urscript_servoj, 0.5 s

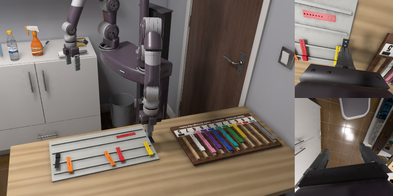R joints 3 -5 34 124 0 27 -3, 308 -202 178, 0 0 -100, 0 100 0, 94. L joints 51 24 37 100 3 19 14, 279 456 68, 2 0 -100, -93 38 -2, 2. Torso joints 722. Base. Camera 1026 1266 950, -57 -63 -53, -76 65 3
servoj([0.0541, -0.0940, 0.5939, 2.1652, -0.0053, 0.4714, -0.0487]) # right
rq_move(0) # right
servoj([0.8957, 0.4227, 0.6456, 1.7398, 0.0536, 0.3253, 0.2386]) # left
rq_move(249) # left
set_torso([0.722])
set_base([0.000, 0.000, 0.0000])

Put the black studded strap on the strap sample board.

servoj([0.0529, -0.0945, 0.5941, 2.1655, -0.0080, 0.4708, -0.0451]) # right
servoj([1.2533, 0.4986, 0.6034, 1.6377, 0.0215, 0.3963, -0.0879]) # left
rq_move(255) # left
set_base([0.000, 0.000, 0.0001])
